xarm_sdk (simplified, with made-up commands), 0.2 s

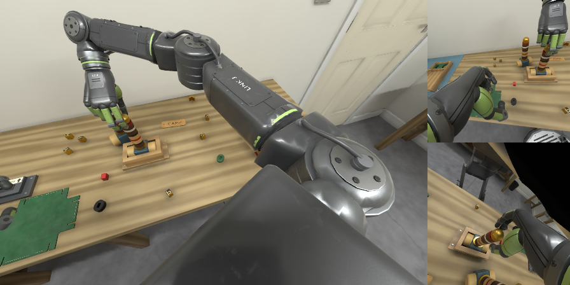R 516 -71 205, -1 1 -100, -87 49 1, 42, tips 15 19 125, 24 75 125, 7 75 125, -10 40 66, -22 39 59. L 403 174 236, 0 -39 -92, -100 1 -1, 29, tips 16 -16 107, 16 -77 108, 6 -44 74, -10 -40 66, -21 -39 59. Base. Head -41 53. Camera 78 -48 549, 45 -40 -80, -66 -75 0
right.set_servo_cartesian([515.8, -71.3, 205.3, 179.4, 0.1, -119.6])
right.set_gripper_position(368)
right.move_thumb(15.0, 18.6, 124.5)
right.move_index(23.9, 74.8, 125.1)
right.move_middle(6.5, 75.4, 125.4)
right.move_ring(-10.2, 40.4, 66.0)
right.move_little(-21.7, 39.0, 59.3)
left.set_servo_cartesian([402.7, 174.1, 236.1, -179.6, -23.1, -90.6])
left.set_gripper_position(260)
left.move_thumb(15.9, -16.2, 106.8)
left.move_index(16.1, -77.5, 107.8)
left.move_middle(6.3, -43.8, 73.7)
left.move_ring(-9.6, -40.0, 65.6)
left.move_little(-21.0, -39.2, 59.4)
base.move(0.0, 0.0, 0.0)
head.move(-41.5, 53.4)

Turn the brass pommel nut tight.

right.set_servo_cartesian([516.1, -70.7, 205.3, 179.5, 0.0, -119.7])
right.set_gripper_position(289)
right.move_thumb(15.0, 23.6, 124.5)
right.move_index(23.9, 70.8, 125.1)
right.move_middle(6.5, 70.4, 125.3)
right.move_ring(-10.3, 40.4, 65.7)
right.move_little(-21.4, 38.9, 59.3)
left.set_servo_cartesian([402.8, 174.9, 235.9, -179.6, -23.2, -90.5])
left.set_gripper_position(262)
left.move_thumb(15.1, -16.1, 107.4)
left.move_index(16.2, -78.2, 107.7)
left.move_middle(6.4, -43.8, 73.8)
left.move_ring(-10.4, -39.8, 66.2)
left.move_little(-20.7, -39.1, 59.5)
base.move(0.0, 0.2, 0.0)
